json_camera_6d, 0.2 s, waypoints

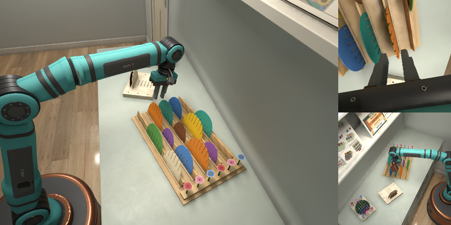R -46 -77 968, -24 76 61, -85 14 -51, 24. Base. Camera 792, 2 -70 -71
{"arm": {"position": [-0.046, -0.077, 0.968], "rotation": [0.475, 0.636, -0.608, -0.847, 0.144, -0.511], "gripper": 0.024}, "base": [0.000, 0.000, 0.000]}

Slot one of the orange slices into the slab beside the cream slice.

{"arm": {"position": [-0.047, -0.060, 0.973], "rotation": [0.481, 0.628, -0.612, -0.844, 0.142, -0.517], "gripper": 0.024}, "base": [0.000, 0.000, 0.000]}
